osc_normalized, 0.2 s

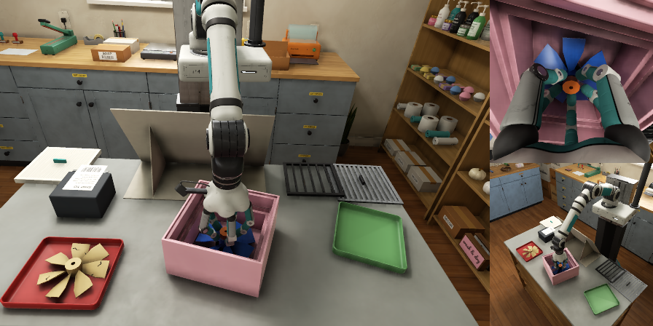R 718 12 62, 0 0 -100, -44 90 0, 35, tips 0 -25 146, 24 -8 146, 15 21 147, -14 20 146, -24 -8 147. Base. Camera 1216 -32 599, -82 13 -56, 13 99 5

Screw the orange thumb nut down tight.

[-0.003, -0.002, -0.002, 0.009, -0.008, 0.618, 0.57, 0.000, 0.000, 0.000, 0.000, 0.000, 0.000, 0.000, 0.000, 0.000, 0.000, 0.000, 0.000, 0.000, 0.000, 0.000, 0.000, 0.000, 0.000]
